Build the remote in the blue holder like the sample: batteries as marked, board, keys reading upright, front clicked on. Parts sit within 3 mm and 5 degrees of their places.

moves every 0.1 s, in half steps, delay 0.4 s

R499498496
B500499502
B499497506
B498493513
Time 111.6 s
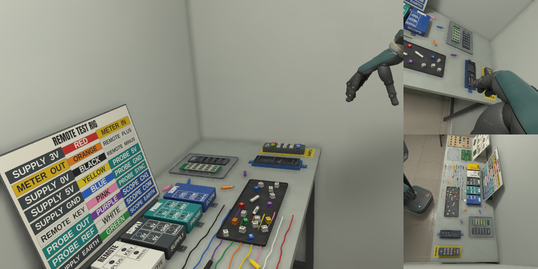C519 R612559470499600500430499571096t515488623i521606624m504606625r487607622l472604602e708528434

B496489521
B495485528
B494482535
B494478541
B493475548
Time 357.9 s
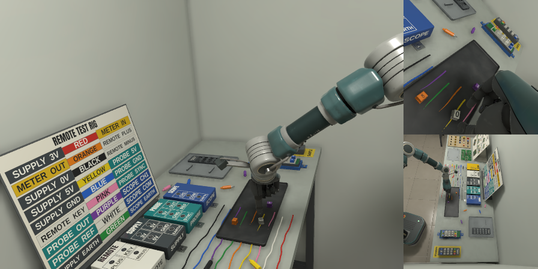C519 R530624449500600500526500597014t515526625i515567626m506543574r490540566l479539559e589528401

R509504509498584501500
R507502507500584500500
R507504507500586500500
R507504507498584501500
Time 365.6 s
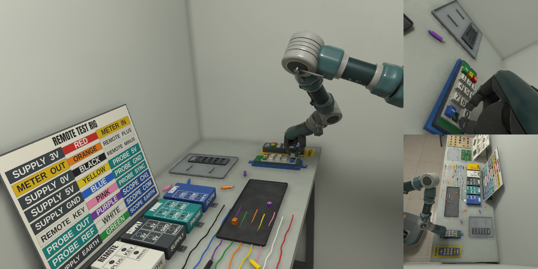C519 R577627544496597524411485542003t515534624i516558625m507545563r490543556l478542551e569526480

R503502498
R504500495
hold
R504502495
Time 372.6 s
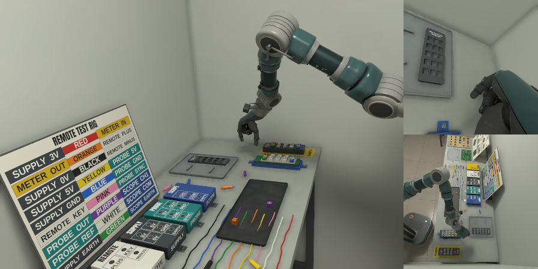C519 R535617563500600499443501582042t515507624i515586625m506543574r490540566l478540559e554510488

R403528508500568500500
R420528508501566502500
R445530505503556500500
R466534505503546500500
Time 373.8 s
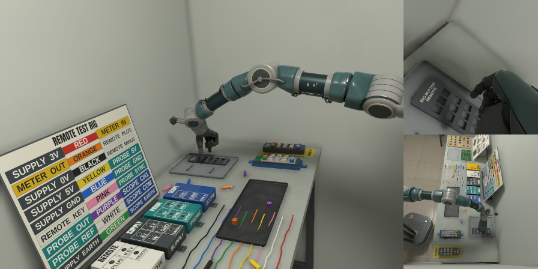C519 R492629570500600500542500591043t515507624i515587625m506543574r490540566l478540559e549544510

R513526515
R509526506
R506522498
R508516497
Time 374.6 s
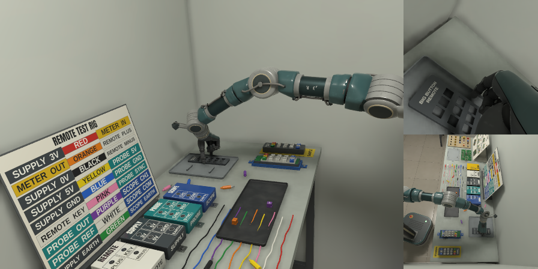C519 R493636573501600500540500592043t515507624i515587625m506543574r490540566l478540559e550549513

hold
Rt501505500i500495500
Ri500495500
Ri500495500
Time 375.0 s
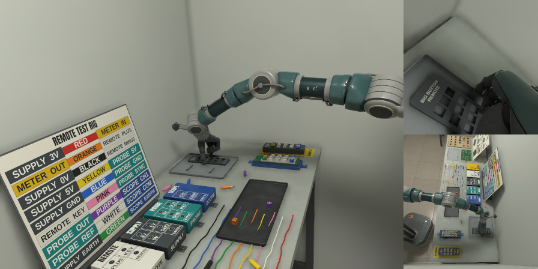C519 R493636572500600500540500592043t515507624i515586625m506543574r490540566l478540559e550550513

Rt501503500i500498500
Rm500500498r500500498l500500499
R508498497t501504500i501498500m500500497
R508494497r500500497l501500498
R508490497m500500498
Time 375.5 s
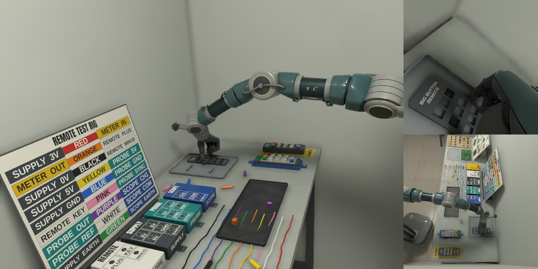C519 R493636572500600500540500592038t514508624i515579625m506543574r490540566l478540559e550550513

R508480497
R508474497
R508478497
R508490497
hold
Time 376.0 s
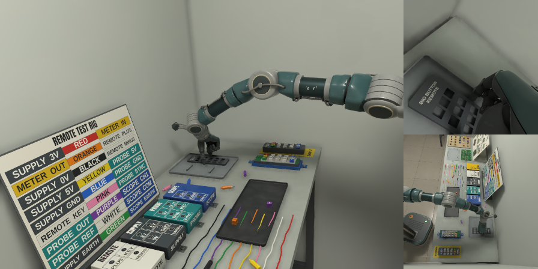C519 R493636573500600500540500592038t515509624i515580625m506543571r490540563l479540557e550550513

hold
hold
hold
hold
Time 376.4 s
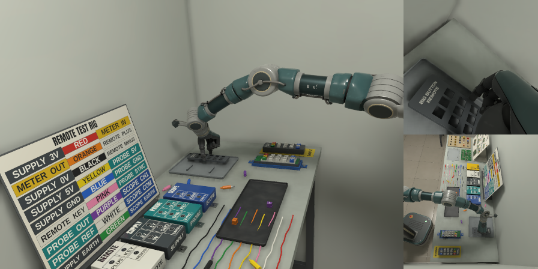C519 R494633572500600500540500592038t515509624i515580625m506543571r490540563l479540557e550546512

R509496496
hold
hold
hold
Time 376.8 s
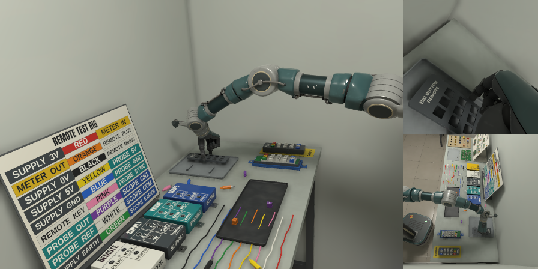C519 R494633572500600500540500592038t515509624i515580625m506543571r490540563l479540557e550546512

R506486498
R508474497
R519462492
R537460486
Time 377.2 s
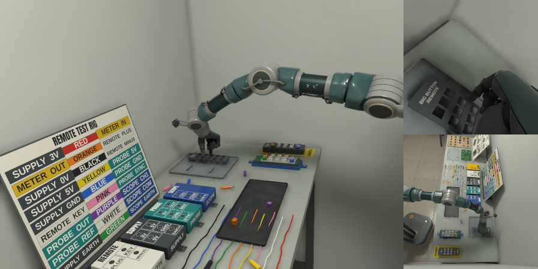C519 R494633572500600500540500592038t515509624i515580625m506543571r490540563l479540557e550545511

R566460479
R592464473
R613468468
R620474465
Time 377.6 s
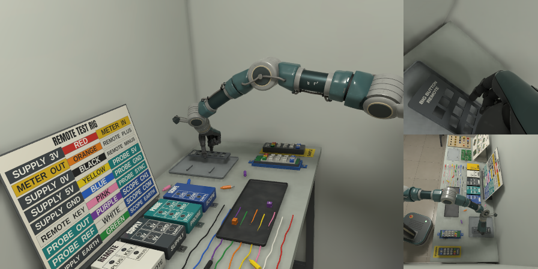C519 R496628571500600500540500592038t515509624i515580625m506543571r490540563l479540557e550541510

R625482465
R626488463499502498500
R625494462
R625496462
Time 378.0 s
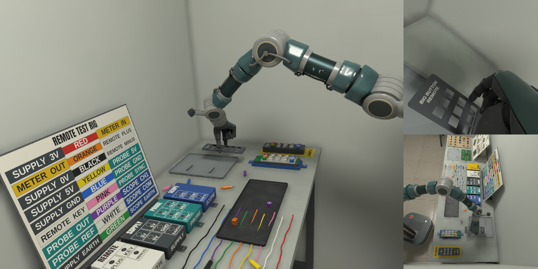C519 R514621566500600500540500592038t515509624i515580625m506543571r490540563l479540557e553521501

R624502463
R619508464
R599516470
R572522477497500500500
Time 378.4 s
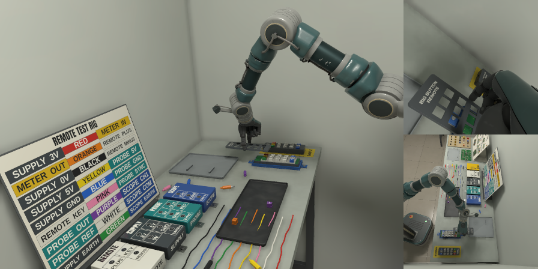C519 R538619558500600500540500591038t515509624i515580625m506543571r490540563l479540557e557508491

R542528487
R523528494
R509520499
hold
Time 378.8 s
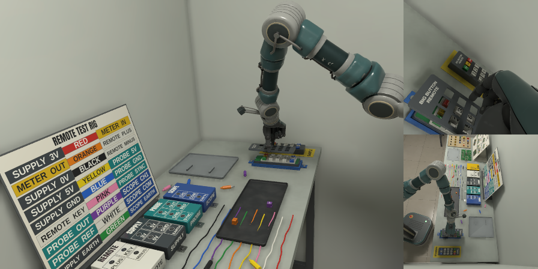C519 R560621552500600500540500591038t515509624i515580625m506543571r490540563l479540557e557505482

hold
hold
hold
hold
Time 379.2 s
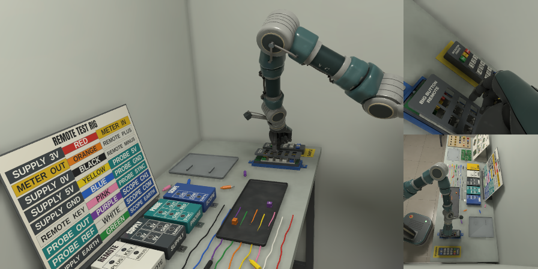C519 R563626551500600499540501591038t515509624i515580625m506543571r490540563l479540557e553510480

R500500500
R498500501
hold
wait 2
R500510503
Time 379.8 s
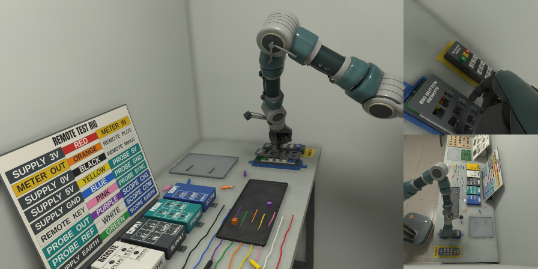C519 R563626551500600499540501591038t515509624i515580625m506543571r490540563l479540557e553510480

R498518504
R498520504
R498512501500500500500
R502510499
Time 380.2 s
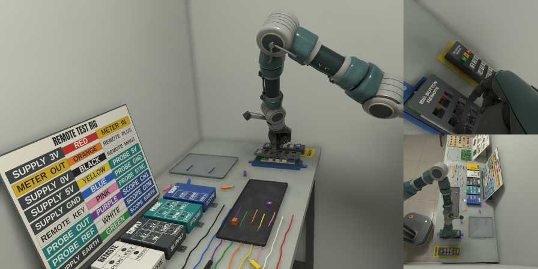C519 R563626551500600499540501591038t515509624i515580625m506543571r490540563l479540557e553510481

R502510499
R502512499
R502510499
hold
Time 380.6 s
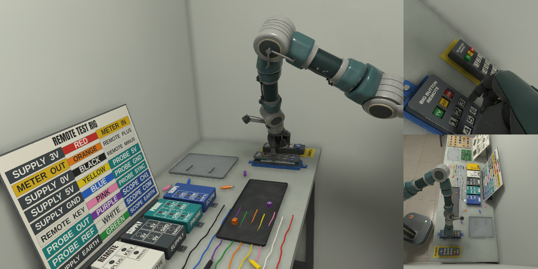C519 R562630552500600499541501591038t515509624i515580625m506543571r490540563l479540557e551514482

hold
R503500500
hold
hold
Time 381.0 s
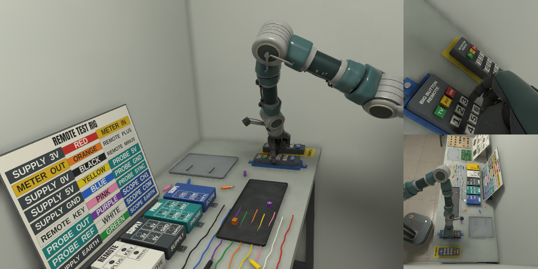C519 R562632551500600499541501591038t515509624i515580625m506543571r490540563l479540557e549516481

hold
Rt499502500
Rt500501500i500499500
Rt500499500i500501500
Rt500499500i500502500
Rt500498500i500502500
Rt500497500i500503500
Ri500503500
Rt501500500i500503500m500500502r500500502l500500501
R502498499i500502500m500500503l500500502
R502488499t500502500
R502478499i500501500r500500501
R503480500m500500501r500500501
hold
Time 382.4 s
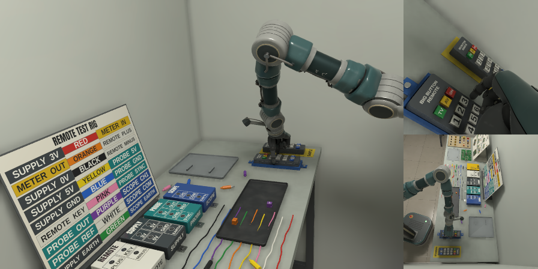C519 R562632551500600499541501591043t515505624i515584625m506543571r490540563l479540557e549516482

hold
R502500499
hold
hold
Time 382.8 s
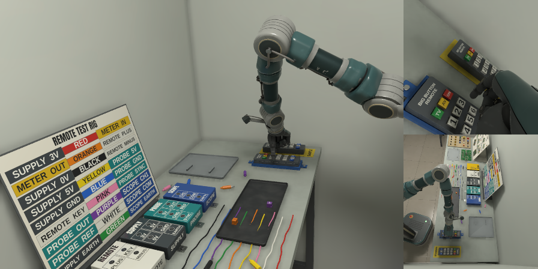C519 R562629551500600499540501591042t515507624i515586625m506543574r490540565l479540559e551513481

hold
R504500499
hold
hold
hold
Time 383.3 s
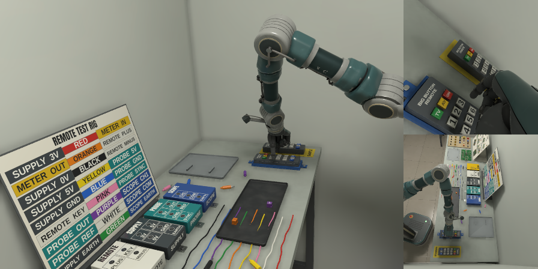C519 R562629551500600499541501591042t515507624i515586625m506543574r490540566l479540559e551513481

Rt500506500i500494500
Rt500512500i500489500
Rt500502500i500496500
Rt501513499i501488499m500500499r500500499l500500499
Rt500499500i500498500m500501500r499500500l500500501
Rt500503500i500497500m500501500
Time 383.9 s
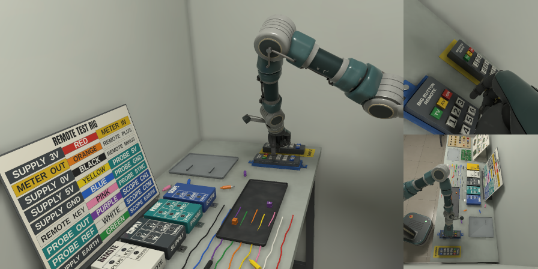C519 R563629551500600499541501591038t515510624i515583625m506543574r490540566l479540559e551513481

Rt500507499i500492499m501500500l500499500
Rt502526494i503474493m500500497r500501498l500500498
Rt500500501i500499500m500499500r501500500l501500500
Ri499508501
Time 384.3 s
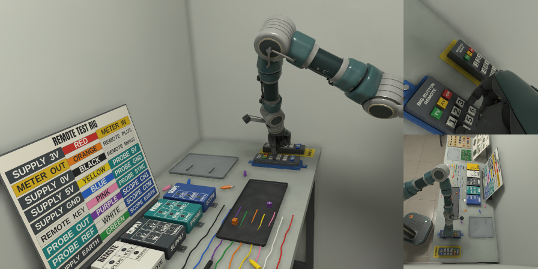C519 R563629551500600499541501591026t515518624i516574625m506544574r490540565l479539559e551513481

R501500502502500499500t500491502i498515503m500500502l500500501
R499498498t500496500r500500501
R498498497503500500500
R500504497t500501500
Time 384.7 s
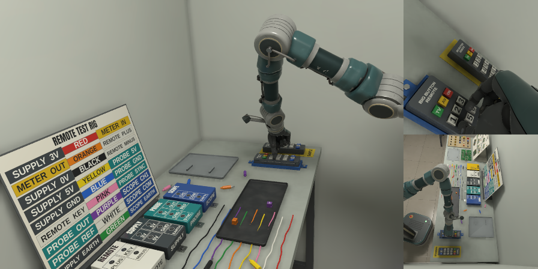C519 R562629551500600499540501591013t515526624i517563624m506543573r490540565l479539559e551513481

R502510499t500501500
R502514499
R502514499
R502518499
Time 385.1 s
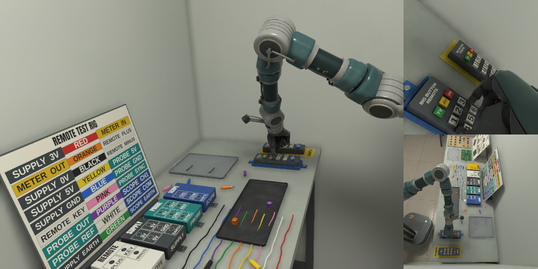C519 R562629551501600500541500591024t515519624i515574625m506544574r490540566l478539559e550514480

R502524499
R502528499
R500530497
Rt500502500i500500501
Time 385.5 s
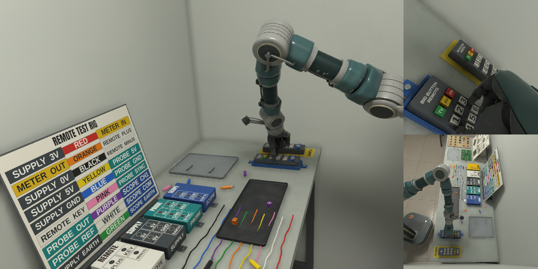C519 R562630551501600501541499591024t515520624i515573625m506544574r490540566l478539559e549516479

Rt501509499i501493500m500500498r500500498l501500499
Rt502517497i502485498m500500497r500500497l501500497
Rt502523495i503481496m500500497
Rt502521495i503482496m500500497r500500497l501500497
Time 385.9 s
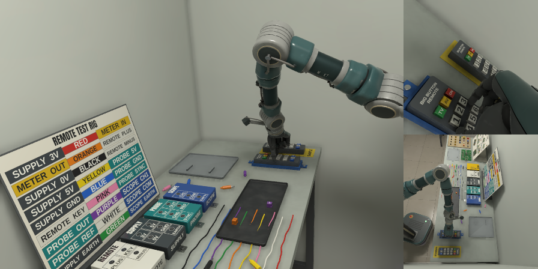C519 R562630551500600502541498591024t515519624i515573625m506544574r490540566l478539559e548517479

Rt502519496i502484497m500500497r500500497
Rt502516497i502487498m500500497l500500498
Rm500500497r500500497l500500498
Rt502515498i502489498m500500497l500500498
Rt501514498m500500497r499500497l500501498
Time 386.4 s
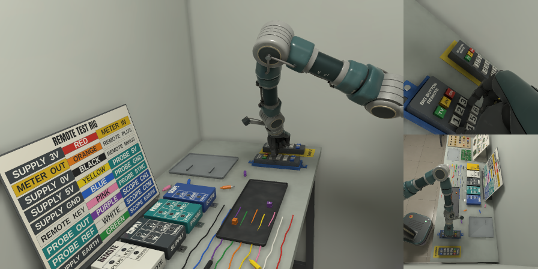C519 R562630551501600502541498591024t515519624i515572625m506544571r491540563l479539557e548517479

Rt501513498i501490499m500500497r499501498l500501498
hold
Rm500501498r500501499l500501499
R502528496i502491499r500501499
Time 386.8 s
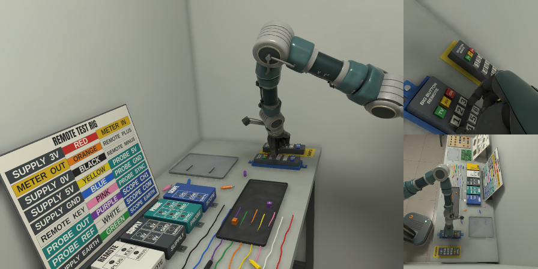C519 R562630551501600502541498591024t515519624i515572625m506544567r491540560l479539554e548517479

R503520498t501506500i501497501m500500501r500500501l500500501
R503510498t501492501i501511502m500500506r500500504l501498503
R503504498t500480500i500522501r500502506l500499505
R505498496t500478500i500526500m500499508r500500507l500499503
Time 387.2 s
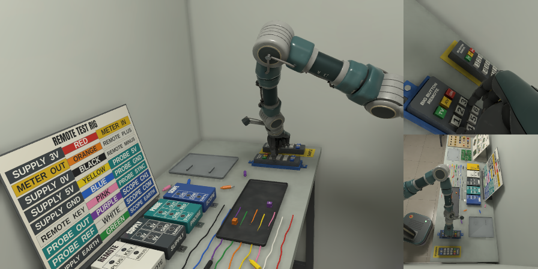C519 R562630551501600502541498591024t514519624i514572624m507544564r490541558l479541552e548517479

R506490498t500482499i500529499m500500506l500500502
R506478501t500494500i500508499m500500504l500500502
R504466499i500499500
R502456496l500500502
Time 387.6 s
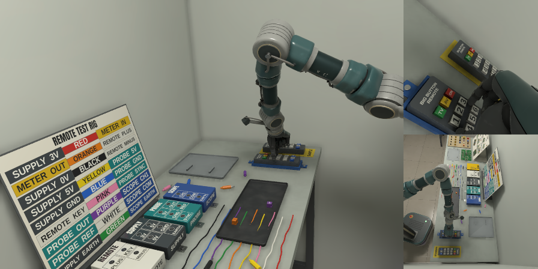C519 R562630551501600501541499591031t515513625i515573626m507544568r490541561l479540555e549516479

R493444490
R480436482
R471438477l501500501
R470450475
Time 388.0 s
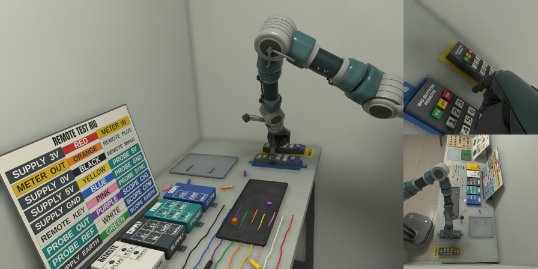C519 R562627551501600500541500591059t515496625i515598625m506544574r490541566l478540558e551512480

R478472484
R490490493
hold
hold
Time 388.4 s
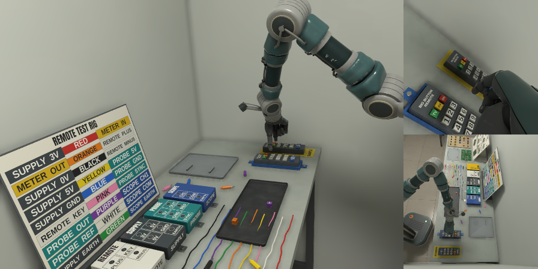C519 R559615548500600500540500591058t514497625i515596625m506544574r490541566l478539559e561500478

hold
R506500474508500497500
R507504448520500493500
R509508413532500487500
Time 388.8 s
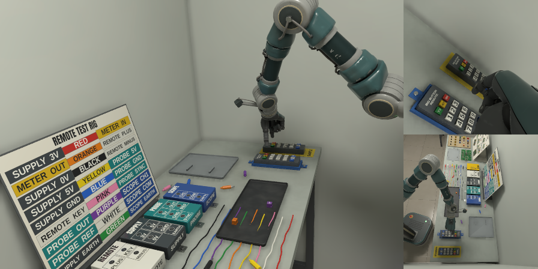C519 R555611546501600500540499591058t514497625i515596625m506544574r490541566l479539559e564497477

R509516400538500485500
R509538427536500484500
R508554470528502487500
R503546500
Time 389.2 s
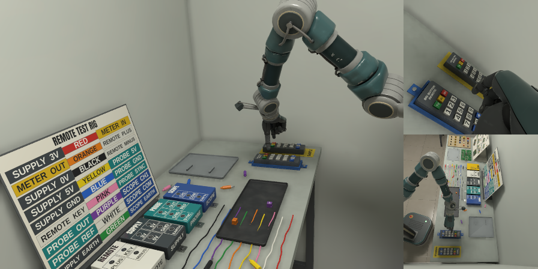C519 R557612540504600509540491591058t514497625i515596625m506544574r490541566l479539559e560499468

R502520503504500499500
hold
hold
hold
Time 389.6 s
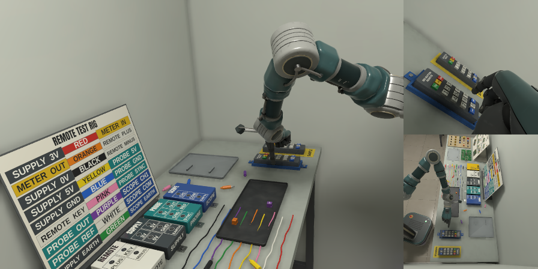C519 R558619529514594531539466586058t514497625i515596625m506544574r490541566l479539559e552519439

hold
hold
R502500503
hold
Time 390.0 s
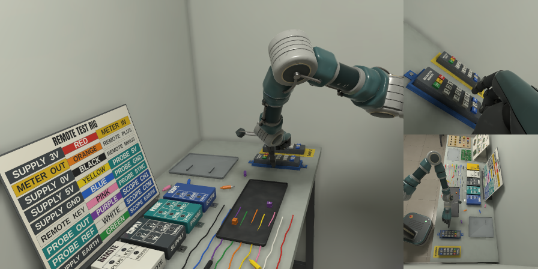C519 R558621529514594532538466586058t514497625i515596625m506544574r490541566l479539559e551523438

R501500502
hold
hold
hold
